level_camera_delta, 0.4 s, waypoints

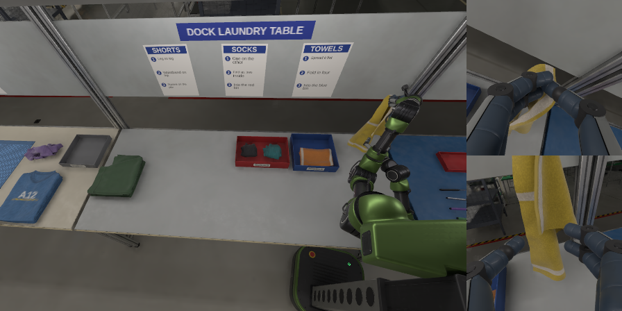R 758 974 722, 30 17 94, 95 0 -31, 48, tips 0 -33 145, 12 32 147, -12 32 147. L 789 766 833, 12 54 83, 94 -34 9, 0, tips 0 5 145, 12 1 144, -12 -8 146. Base. Camera 1248, -4 83 55, 100 5 0

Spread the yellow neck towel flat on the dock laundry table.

R500500500500500500499t500500500i500500500m500500500 L500500500500500500500t500475485i500513493m500521490 B500500500
